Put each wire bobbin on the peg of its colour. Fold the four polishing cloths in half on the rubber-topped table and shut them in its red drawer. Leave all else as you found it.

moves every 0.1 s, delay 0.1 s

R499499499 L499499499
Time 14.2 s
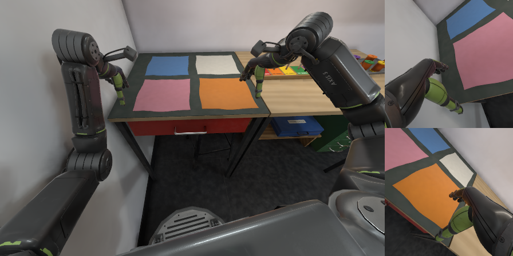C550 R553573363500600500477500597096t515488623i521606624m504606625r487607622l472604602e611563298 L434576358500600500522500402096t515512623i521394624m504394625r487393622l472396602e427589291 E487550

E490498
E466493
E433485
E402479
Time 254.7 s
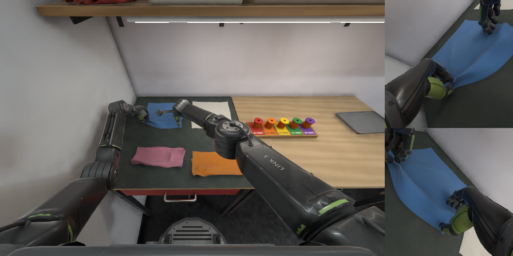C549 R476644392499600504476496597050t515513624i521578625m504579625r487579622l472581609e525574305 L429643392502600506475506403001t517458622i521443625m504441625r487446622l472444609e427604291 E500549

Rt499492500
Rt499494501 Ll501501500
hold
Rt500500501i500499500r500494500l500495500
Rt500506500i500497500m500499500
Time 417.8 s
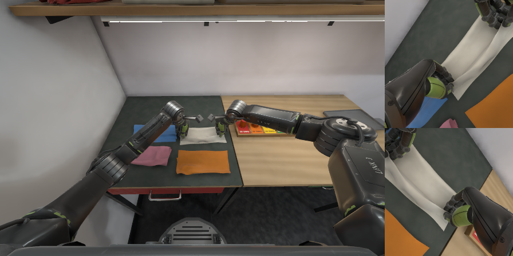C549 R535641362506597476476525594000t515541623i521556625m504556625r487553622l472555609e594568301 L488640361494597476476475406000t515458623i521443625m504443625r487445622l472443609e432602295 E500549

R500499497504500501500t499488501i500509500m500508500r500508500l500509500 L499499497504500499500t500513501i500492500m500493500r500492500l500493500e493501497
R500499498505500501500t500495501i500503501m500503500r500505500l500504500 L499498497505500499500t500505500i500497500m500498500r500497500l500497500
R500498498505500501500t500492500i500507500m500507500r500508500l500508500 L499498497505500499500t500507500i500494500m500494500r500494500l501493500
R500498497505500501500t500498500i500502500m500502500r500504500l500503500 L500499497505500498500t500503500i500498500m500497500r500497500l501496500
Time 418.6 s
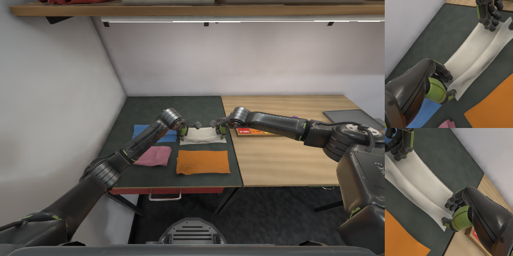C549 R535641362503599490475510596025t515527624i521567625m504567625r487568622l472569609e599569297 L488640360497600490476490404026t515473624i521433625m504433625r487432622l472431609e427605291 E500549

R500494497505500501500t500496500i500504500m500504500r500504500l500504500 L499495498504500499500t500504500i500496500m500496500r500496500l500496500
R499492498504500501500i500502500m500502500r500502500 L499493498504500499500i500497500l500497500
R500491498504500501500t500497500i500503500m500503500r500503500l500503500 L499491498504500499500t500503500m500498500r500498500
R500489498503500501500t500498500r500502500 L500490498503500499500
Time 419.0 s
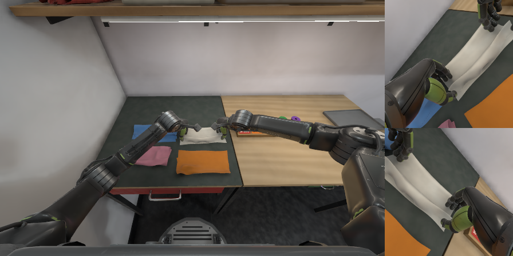C549 R536639361500600497475503597032t515523624i521571625m504571625r487571622l472573609e601569295 L487637360499600497476497403034t515477624i521429625m504429625r487428622l473426609e425606289 E500549

R499486498502500500500 L500487498502500499500
R500483499 L499484499
R499483499501500500500 L499483499501500500500
R499483499 L499483499
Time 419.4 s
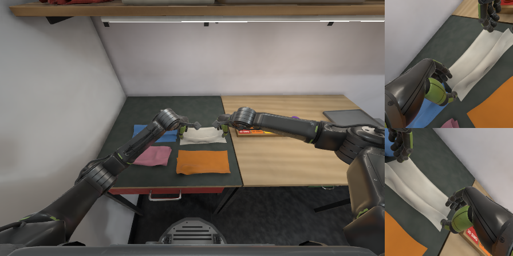C549 R536633361500600500475500597035t515522624i521572625m504572625r487573622l472575609e603567294 L487632360500600500476500403036t515479624i521428625m504428625r487427622l473425609e424606289 E500549

R499486499 L499486499
R500491499 L499492499
L500496499
hold
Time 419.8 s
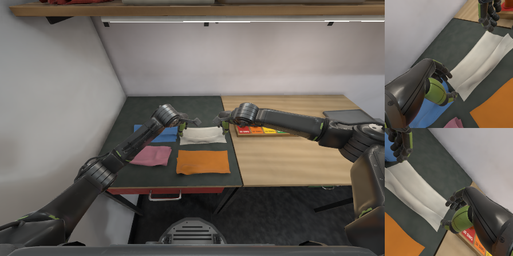C549 R536628361500600500475500597035t515522624i521572625m504572625r487573622l472575609e604565294 L487627360500600500476500403036t515479624i521428625m504428625r487427622l473425609e424604291 E500549

hold
hold
Le507506497
Le518516490
L500499499e526520486
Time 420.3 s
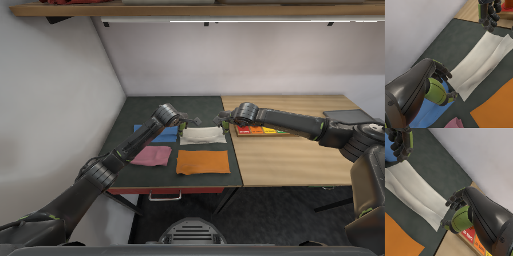C549 R536628361500600500475500597035t515522624i521572625m504572625r487573622l472575609e604565294 L487627360500600500476500403036t515479624i521428625m504428625r487427622l473425609e425605290 E500549

Le530519486
L500499499e532517486
Le533514486
R499498499 Le534511486
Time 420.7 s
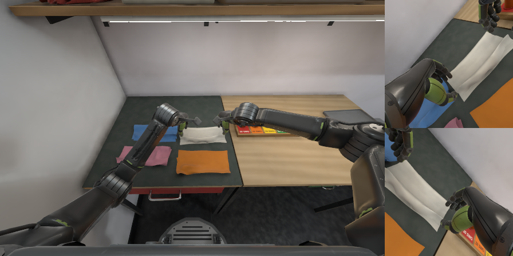C549 R536628361500600500475500597035t515522624i521572625m504572625r487573622l472575609e604565294 L487627360500600500476500403036t515479624i521428625m504428625r487427622l473425609e437613284 E500549

Le526507490
hold
hold
hold
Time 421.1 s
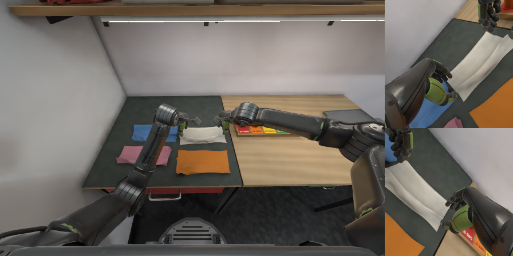C549 R536628361500600500475500597035t515522624i521572625m504572625r487573622l472575609e604565294 L487627360500600500476500403036t515479624i521428625m504428625r487427622l473425609e447617280 E500549

hold
hold
B494502500
L499499499 B482507500
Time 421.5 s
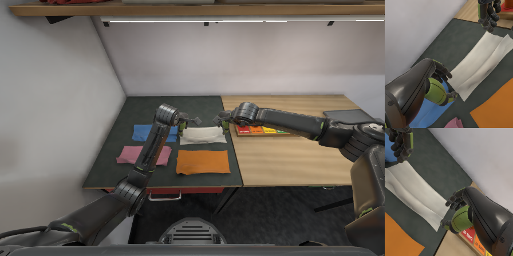C549 R536628361500600500475500597035t515522624i521572625m504572625r487573622l472575609e604565294 L487627360500600500476500403036t515479624i521428625m504428625r487427622l473425609e447617279 E500549

B468513500
B457517500
B450520500
B448520500
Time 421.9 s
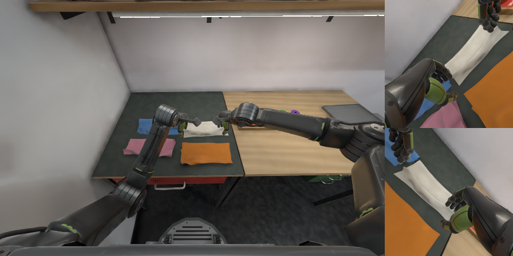C549 R535627360500600500475500597035t515522624i521572625m504572625r487573622l472575609e605565295 L487627358500600500476500403036t515479624i521428625m504428625r487427622l473425609e448617281 E500549

B452518500
B462515500
B474511500
B488505500
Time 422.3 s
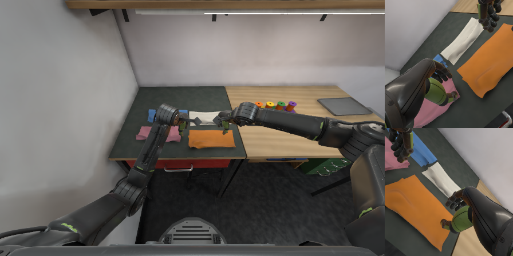C548 R536627362500600501475499597035t515522624i521572625m504572625r487573622l472575609e605565298 L488626361500600501476501403036t515479624i521428625m504428625r487427622l473425609e448617283 E500549

hold
hold
hold
hold
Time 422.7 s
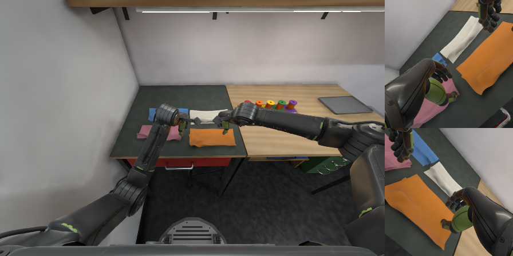C549 R535628361500600500475500597035t515522624i521572625m504572625r487573622l472575609e604565293 L487627360500600500476500403036t515479624i521428625m504428625r487427622l473425609e447617279 E500549

hold
hold
hold
hold
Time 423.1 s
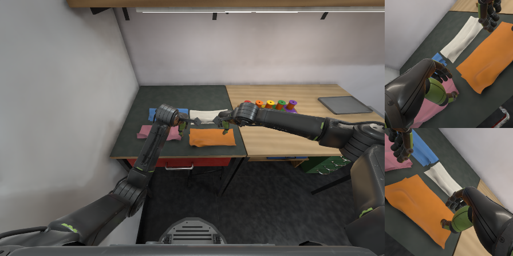C549 R536628361500600500475500597035t515522624i521572625m504572625r487573622l472575609e604565294 L487627360500600500476500403036t515479624i521428625m504428625r487427622l473425609e447617280 E500549

hold
R496499500 L496499500
R491498500t500499500m500501500 L491499501e488498504
R482499503 L482499504e473495507
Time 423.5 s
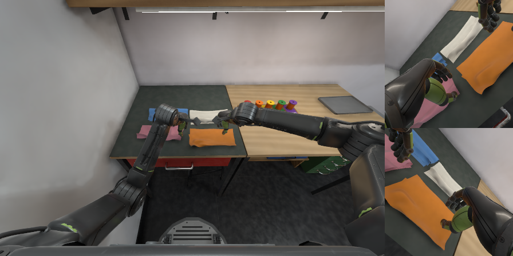C549 R535628361500600500475500597035t515522624i521572625m504572625r487573622l472575609e604565294 L486627360500600500476500403036t515479624i521428625m504428625r487427622l473425609e447617280 E500549

R472499507501500500500i500501500 L473500507501500500500i500499500m500499500l500499500e463492508
R466500509 L466500509501500499500e459490507
R463500509501500500500r500501500l500501500 L463500510r500499500e464491504
R463500508 L463500511501500499500e473494501
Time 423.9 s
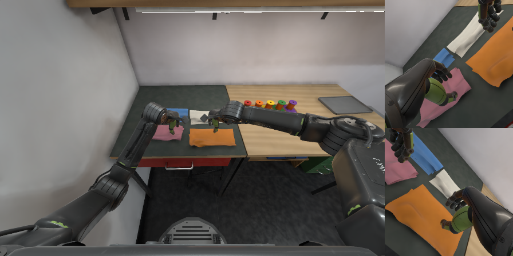C549 R523628365500600501475499597037t515521624i521573625m504573625r487573622l472575609e596566300 L474627364500600501476501403037t515479624i521427625m504427625r487427622l472425609e432614282 E500549

R463500508502500500500 L464500510
R464500509 L465500510501500500500
R466500509t500499500i500501500m500501500 L466500510t500501500l500499500
R469501509501500501500 L468501510501500500500
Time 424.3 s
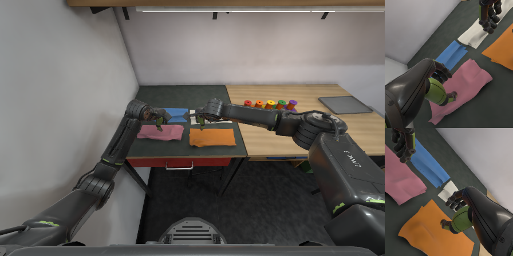C549 R506629369500600502475498597037t515521624i521573625m504573625r487574622l472576609e582568307 L459628369501600502476502403037t515479624i521427625m504427625r487426622l472425609e422611282 E500549

R472502508l500501500 L472502510i500499500m500499500r500499500
R474503508 L475503509501500500500
R475503508502500500500r500501500 L476503509
R475503508 L476503509501500500500
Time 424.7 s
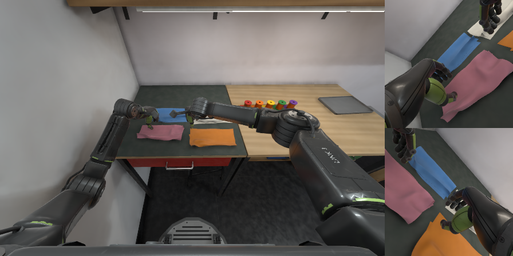C549 R495630373499600503475497597038t515520624i521574625m504574625r487574622l472576609e569569311 L448629373501600503476503403039t515480624i521426625m504426625r487426622l472424609e416609282 E500549

R476503508t500499500 L476502509t500501500l500499500
R477503507 L477502509501500500500
R480503506 L481503508
R485504505 L486504505501500500500
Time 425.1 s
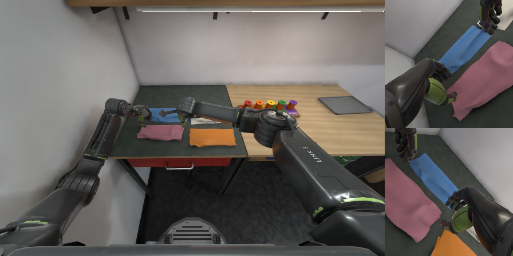C549 R483632378499600504475496597039t514520624i521574625m504574625r487575622l472576609e557571312 L436631378501600504475504403040t515480624i521426625m504426625r487425622l472423609e413607282 E500549

R491505503501500501500 L491504503
R495504501 L495505502
R496503501 L497504501
R498502501 L499502500
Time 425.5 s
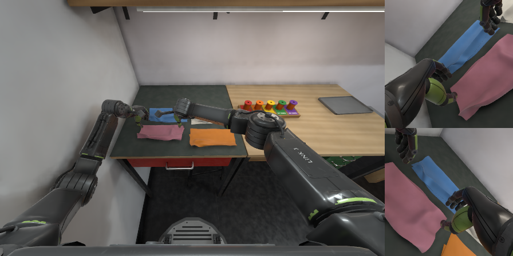C549 R479634379499600504475495597039t514520624i521574625m504574625r487575622l472576609e550572311 L432634380501600505475505403040t515481624i521426625m504426625r487425622l472423609e412606282 E500549

R499501499
L501499499
L501499499
hold
hold
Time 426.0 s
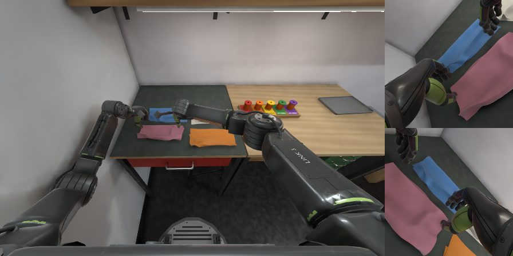C549 R478635380499600505475495597039t514520624i521574625m504574625r487575622l472576609e548572311 L431635380501600505475505403040t515481624i521426625m504426625r487425622l472423609e412606282 E500549

hold
hold
hold
R502499499 L502498499
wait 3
Le506502501
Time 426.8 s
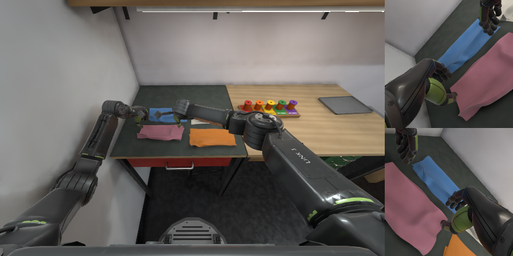C549 R478635380499600505475495597039t514520624i521574625m504574625r487575622l472576609e549572311 L432635380501600505475505403040t515481624i521426625m504426625r487425622l472423609e412606282 E500549

Le516506502
Le522509502
Le524509503
L501498499e525507504
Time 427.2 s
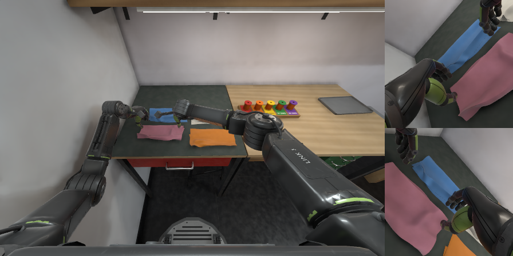C549 R478636380499600505475495597039t514520624i521574625m504574625r487575622l472576609e549573311 L432635380501600505475505403040t515481624i521426625m504426625r487425622l472423609e417609283 E500549

L501498499e520504504
Le510501502
hold
hold
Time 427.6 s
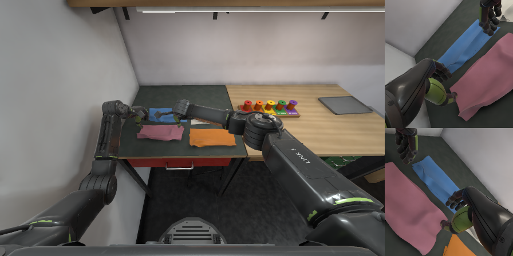C549 R478635380499600505475495597039t514520624i521574625m504574625r487575622l472576609e548573311 L432635380501600505475505403040t515481624i521426625m504426625r487425622l472423609e425611283 E500549

hold
L501499499
R502501499 L501501499t500499500l500501500
R502504499 L501504498
R502507499499500499500t501501500i500499500r500499500l500499500 L501506498499500500500t500500501r500501500
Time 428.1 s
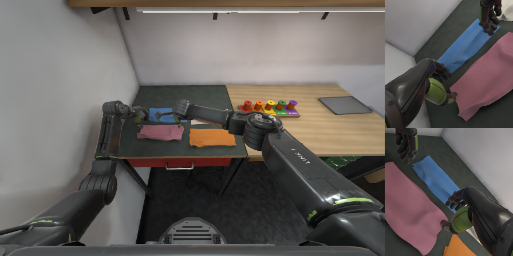C549 R478636380499600505475495597039t514520624i521574625m504574625r487575622l472576609e548573311 L432636380501600505475505403039t515480624i521426625m504426625r487425622l472423609e425611283 E500549

R501508498 L501507498t500496500i500502500m500502500
R501509498499500500500 L501507498499499500500t500500501i499500500m500501500
R501507499 L501507498
R501505499 L502505499t500501500
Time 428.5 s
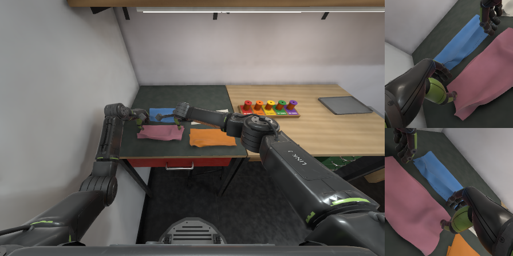C549 R479640379499600503475497597038t515520624i521573625m504574625r487574622l472576609e547575310 L432639380501600503476503403037t515479625i521427625m504427625r487426622l472424609e425612283 E500549

R501504499 L501503499
R501503499 L501502499i501500500
R501503498 L500502499
R501502498 L501502499
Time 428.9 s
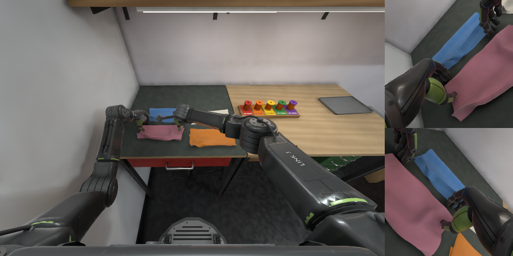C549 R479643380499600503475497597038t515520624i521573625m504574625r487574622l472576609e546576310 L432641380501600503476503403038t515479624i521426625m504427625r487426622l472424609e426612282 E500549

R501501499 L501501499
hold
hold
R502500498r500497500l500497500 L501499498r500503500l500503500
R502500497t500504500i500497500m500499500r500494500l500494500 L500499497t500495499i500502500m500501500r500506500l500506500
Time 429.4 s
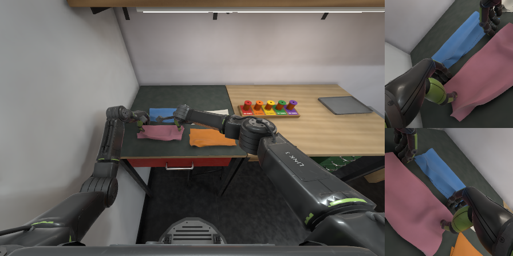C549 R478643380499600503475497597038t515520624i521573625m504574625r487574622l472576609e545576310 L432642380501600503476503403038t515479624i521426625m504427625r487426622l472424609e426612282 E500549

R502500497i500496500m500495500r500497500l500497500 L500499496t500497500i500504500m500504500r500503500l500504500
R502499497i500498500m500498500r500496500l500496500 Lt500497500i500501500m500501500r500503500l500503500
R502499496t500503500i500497500m500496500r500498500l500499500 L500499497t501493499i500503499m500502499r500502500l500502500
Rm500499500r500495500l500496500 L500498497t500497500i500504500m500505500r500503500l500503500
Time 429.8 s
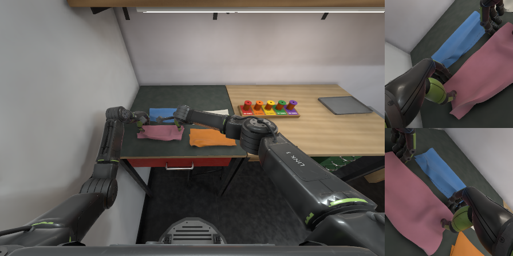C549 R479643379499600503475497597031t515524624i521570625m504571625r487569622l472571609e546576310 L432642379501600503476503403032t515476624i521429625m504429625r487431622l472429609e426613281 E500549

R501500497t500507499i500495499m500498499l500496500 L500498496t500497500m500505500
R502499496t499503500i500495500m500495500r500497500 Lt499498501r500504500l500504500
R502499496t500503500 L501499497i500504500m500504500
R502499497t500502500i500496500r500497500l500497500 L501499497t500499500i500501500m500501500r500504500l500505500
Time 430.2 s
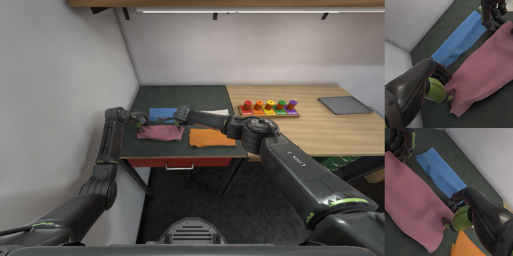C549 R479643378499600503475497597024t515528624i521565625m504568625r487565622l472567609e548576310 L431642378501600503476503403024t515472624i521433625m504434625r487434622l472432609e425614280 E500549

Rt500503501m500495500 L500499497t501493498i500504499m500503499r500504500l500504500
R501499497 L500499497t501487497i499506499m500504499r500504500l500504500
Rt500502500i500498500m500499500r500495500l500495500 Lt501487496i499507498m500505499
Rt500508498i500494499m500497499r500494500l500494500
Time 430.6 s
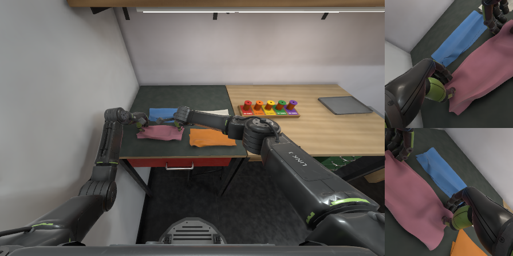C549 R479643377499600503475497597017t515531624i521562625m504563625r487562622l472564609e548576310 L431642377501600503476503403017t515468624i521436625m504436625r487438622l472437609e425614280 E500549

Rt501512496i499491498m500496499r500494500l500494500 L501498499t500495498i500504499m500503499r500502500l501502500
Rt501509497i499494498m500497499
R501499499t500504499i500497500r500498500
Rt500498501i500499500l500499500 Lt500497500i500503500r500501500l500501500
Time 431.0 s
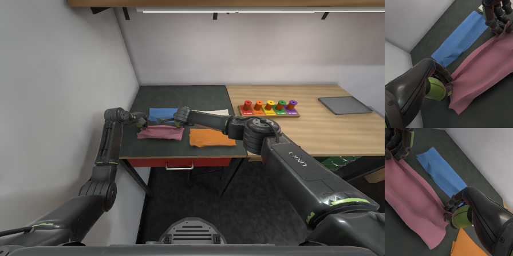C549 R479644377499600503475497597003t516540622i521556624m504559625r487556622l472557610e548576310 L431642377501600503476503403002t516458621i521441624m504440624r487441622l473440610e425614279 E500549

Rt499496501i500500501
Rr500499500l500498500 Lm500502500r500501500l500501500
Rt499497501m500500501 Lt500499500r500502500l500502500
R501498499501500500500t500498501r500499500 L500498499501500500500t499501501i500502500
R501497498502500501500t500498501 L500498499502500500500t499503501i500501500m500501500r500502500l500502500
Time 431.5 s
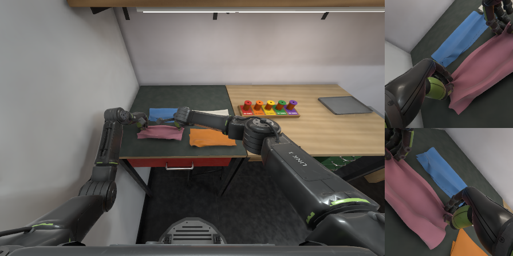C549 R479644377499600503475497597006t515536623i521557625m504559624r487554622l472555610e548576310 L431642377501600503476503403002t516458622i521441625m504441624r487443622l473441609e425614279 E500549

Rm500499500r500499500 Lt499504501
Rr500499500 Lm500501501r500502500l500502500
L501498499t499503501i500499500m500500501
Rr500499500l500499500
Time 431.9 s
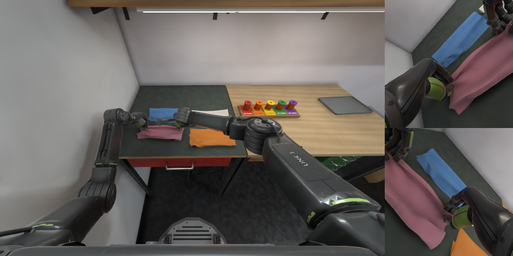C549 R479643377499600505475495597008t515535624i521556625m504558625r487553622l472555610e550576310 L431642377501600505476505403005t516462623i521442625m504442625r487445622l472444610e425615279 E500549

R501498499 Lt500502501
hold
Rt500502500i500499500 Lt500499500
Rt500504499i500498499m500499500 Lt500495499i500503500m500502500
Rt500505499 Lt501490497i500505499m501503499
Rt500503500r500499500 Li500505499r500501500
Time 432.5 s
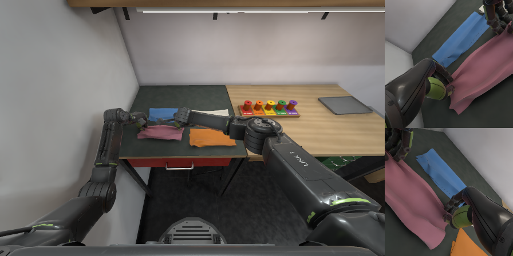C549 R479643377499600505475495597005t515537624i521555625m504558625r487552622l472554610e550576310 L431642377501600505476505403004t515462623i521442625m504443625r487446622l472444609e425614279 E500549

Rt500502500i500499500m500499500 Lt501492497i500505498m500503498l500501500
R501499499t500506498i500496499m500498499 Lt501491497m500504499
Rt501511496i500493498m500496499r500499500l501499500 Li500505498
hold
Li500506498m500504498r500501500
Rt501511496i499493498m500497499r500499500l500499500 Lt500490496l500501500
hold
Rm500497499
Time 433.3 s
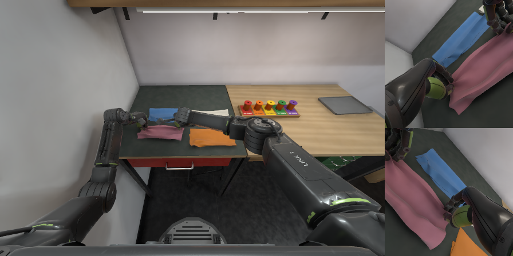C549 R479643377499600505475495597001t516539623i521554625m504556625r487551622l473553610e549576310 L431642377501600505476505403001t516459623i521444624m504443625r487447622l472445609e425614279 E500549

Rl500499500
Rt501512496m500497499r500499500
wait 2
R501497499501500500500i500492498m500496499 L501498498501500500500
R501495498502500500500l500499500 L501496498502500500500
R501494497502500500500i500492497 L501493498502500500500
R501492497503500501500t501513496r500499500 L501491497503500499500
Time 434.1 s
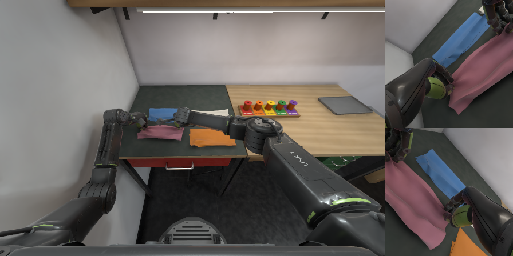C549 R479642377499600506475494597000t515539624i521553626m504555625r487549622l473552610e550576310 L431641377501600506476506403001t516459623i521443624m504443625r487448622l472446609e425615278 E500549

R501491497503500501500t501514495m501496498l500499500 L501491496503500499500
R501490495503500501500i499492497 L500490495503500499500
R500489494504500501500 L500489495504500499500
R501488493504500501500 L501488494504500499500
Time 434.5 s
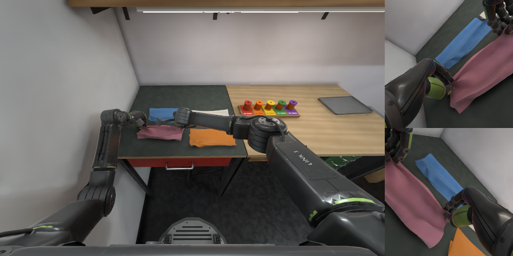C549 R479639376498599510475489596000t515539624i521554625m504555625r487548622l472550610e553575311 L431638376503599510476511403001t516459623i521443624m504443625r487448622l472446609e424616276 E500549

R500487493504500501500 L501487493504500499500
R501488494504500501500 L500488493504500499500
R501489494504500501500 L500489494504500499500
R501492495503500501500 L501492495
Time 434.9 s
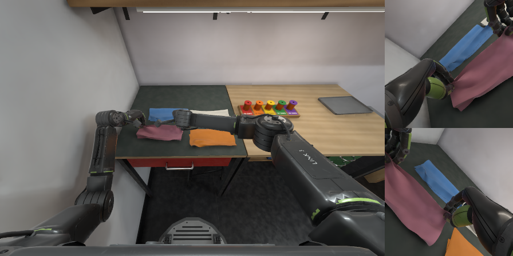C549 R479634373496599517476483595000t515539624i521554626m504555625r487548622l473550610e556574311 L431633373504599517477517404001t516459623i521443624m504443625r487448622l472446609e423618273 E500549

R501495497 L501495497501500500500
hold
hold
hold
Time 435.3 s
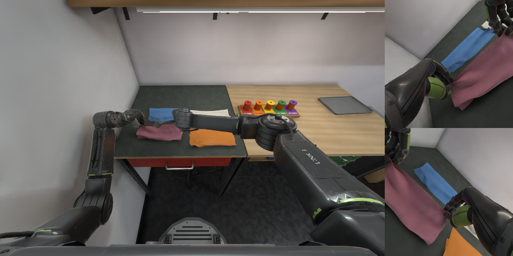C549 R479632373495598519476480595000t515540624i521554626m504555625r487548622l473550610e558574311 L431631373505598519477520405001t516459623i521443624m504443625r487448622l472446609e423618272 E500549

hold
hold
hold
hold
